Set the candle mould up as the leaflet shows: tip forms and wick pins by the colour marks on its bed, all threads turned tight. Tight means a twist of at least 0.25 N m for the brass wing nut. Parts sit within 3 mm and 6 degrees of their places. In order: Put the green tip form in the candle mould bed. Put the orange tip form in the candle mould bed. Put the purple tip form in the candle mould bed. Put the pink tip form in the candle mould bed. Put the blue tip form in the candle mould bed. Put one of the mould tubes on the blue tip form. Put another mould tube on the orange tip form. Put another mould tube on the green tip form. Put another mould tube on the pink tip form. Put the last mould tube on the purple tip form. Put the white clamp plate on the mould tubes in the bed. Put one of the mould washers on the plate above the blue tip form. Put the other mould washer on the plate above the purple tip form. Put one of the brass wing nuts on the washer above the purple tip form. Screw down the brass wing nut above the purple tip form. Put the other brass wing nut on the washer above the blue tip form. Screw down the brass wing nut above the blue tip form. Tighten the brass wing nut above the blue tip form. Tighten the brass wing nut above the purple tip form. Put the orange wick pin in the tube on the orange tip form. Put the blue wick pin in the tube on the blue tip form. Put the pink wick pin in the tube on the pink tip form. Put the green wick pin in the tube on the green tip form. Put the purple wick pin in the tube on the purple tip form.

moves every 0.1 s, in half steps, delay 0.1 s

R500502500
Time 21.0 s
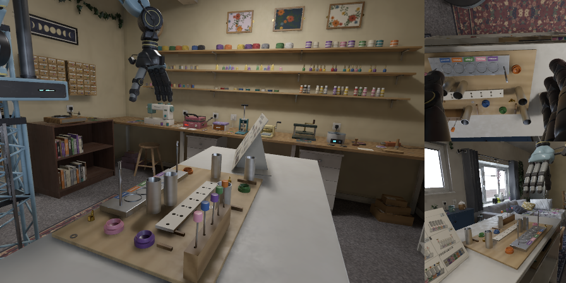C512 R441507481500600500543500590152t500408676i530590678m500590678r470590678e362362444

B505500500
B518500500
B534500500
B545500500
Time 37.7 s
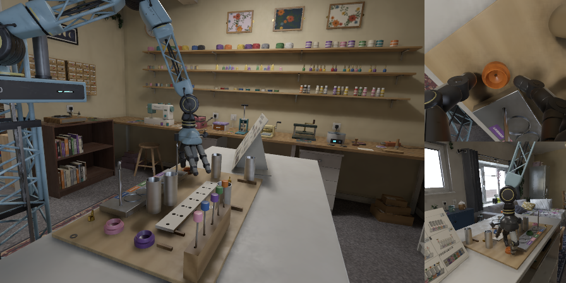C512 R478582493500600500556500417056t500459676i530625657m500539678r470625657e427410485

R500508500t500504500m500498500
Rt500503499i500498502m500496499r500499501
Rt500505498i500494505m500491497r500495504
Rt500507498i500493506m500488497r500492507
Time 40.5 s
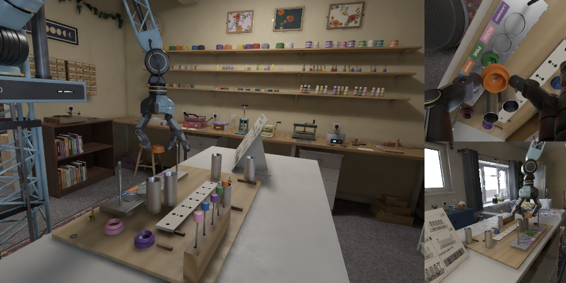C512 R455548444500600500597500524042t500466676i530603673m500532678r470601674e406375435

R471560437498458499500
R480576463499474502500
R492586483499488502500
R500586494
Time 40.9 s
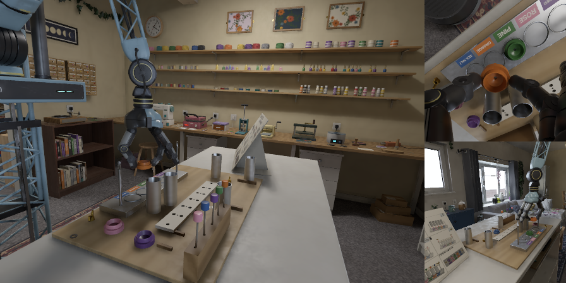C512 R448560430500600500584500555042t500466676i530603673m500532678r470601674e412382423

R500572500
R499554502
R500530500
hold
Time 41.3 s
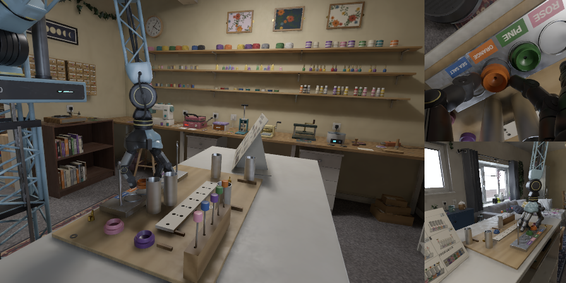C512 R448575429499600500583501556042t500466676i530603673m500532678r470601674e423393425

hold
hold
R501506502
R503512503
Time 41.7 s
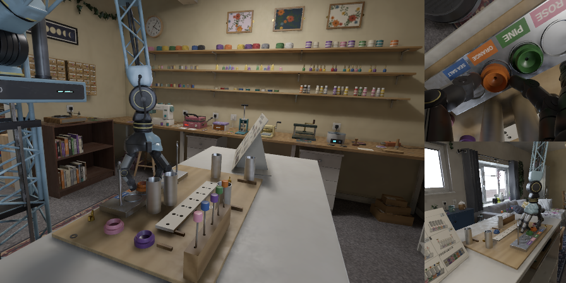C512 R448576429499600500583500556042t500466676i530603673m500532678r470601674e423394426

R501514502
R500512500501498498500
R500510500
hold
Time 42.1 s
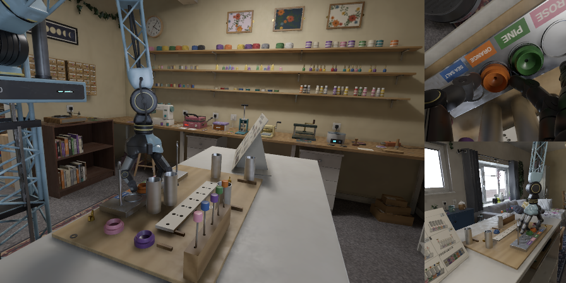C512 R448578430499600500583500556042t500466675i530603673m500532678r470601674e425396427

hold
R500496500
R500486500501500498500
R500488500
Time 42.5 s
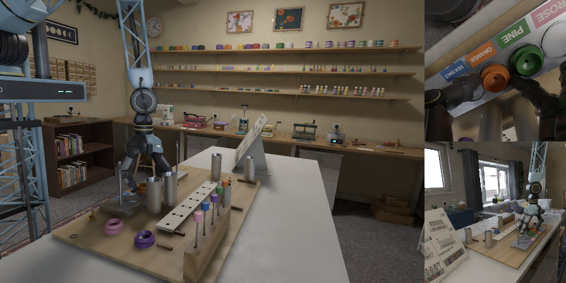C512 R449578430499600500583501556042t500466675i530603673m500532678r470601674e424395427

hold
hold
hold
R500508500
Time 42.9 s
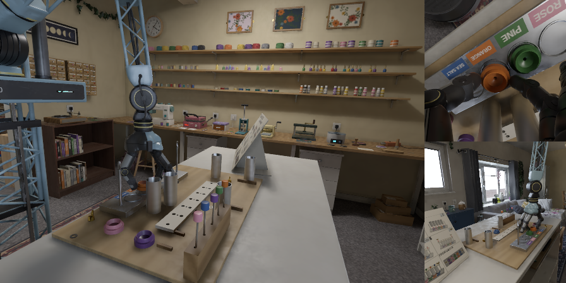C512 R449576430500600500583500556042t500466675i530603673m500532677r470601674e423394427

R500514500
R500518500
R500514500
R498510499
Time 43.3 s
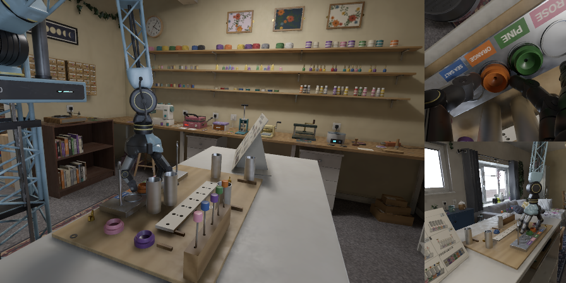C512 R449578430500600500583500556042t500466675i530603673m500532677r470601674e425396427

hold
R500510500
hold
R500508500
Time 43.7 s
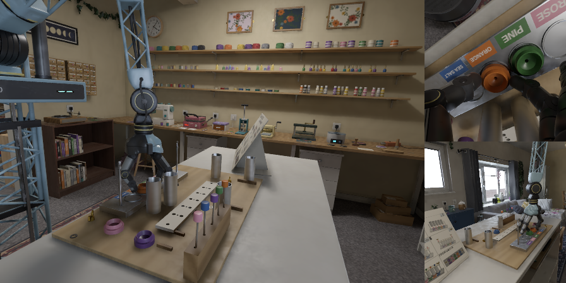C512 R449578430499600499583501556042t500467675i530603673m500532678r470601674e425396428

R500498500
R500488500
R498486499
hold
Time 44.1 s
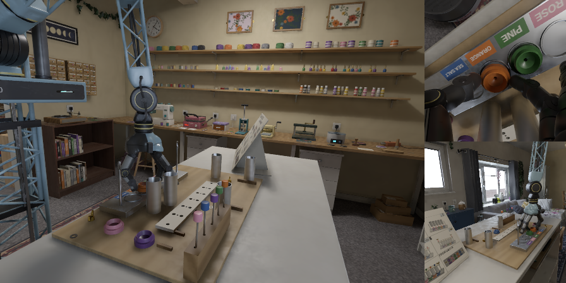C512 R449577430500600500583500556042t500466675i530603673m500532677r470601674e424395427

hold
hold
hold
R500508500
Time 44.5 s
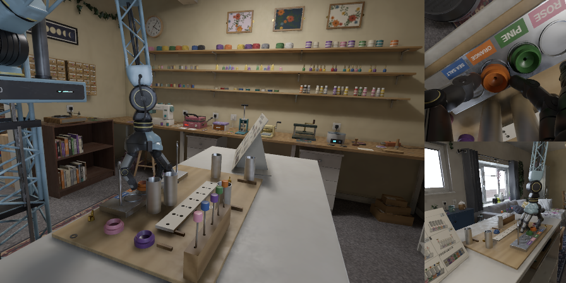C512 R449576430500600500583500556042t500466675i530603673m500532677r470601674e423394427

R500516500
R500518500
R500514500
R500510500
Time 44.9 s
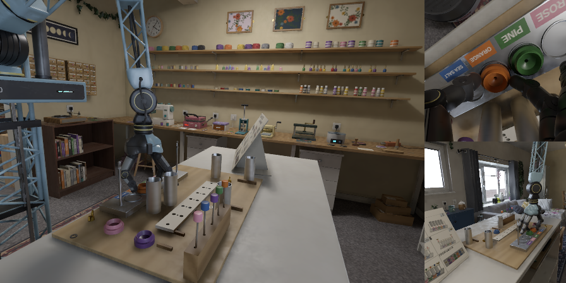C512 R449578430500600500583500556042t500466675i530603673m500532677r470601674e425396427

R500510500
hold
hold
R500498500
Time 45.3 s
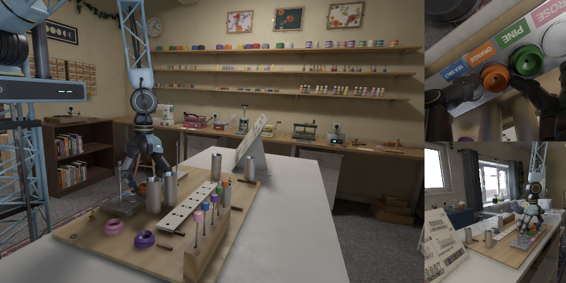C512 R449578430499600499583501556042t500467675i530603673m500532677r470601674e425396428

R500488500
R498488499
R498494499
hold
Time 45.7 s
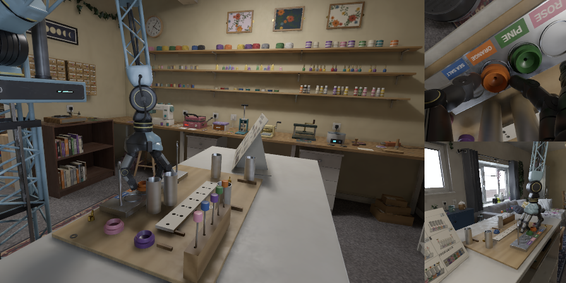C512 R448576430500600500583500556042t500466675i530603673m500532677r470601674e424394427

hold
R500508500
R500514500
R502516501
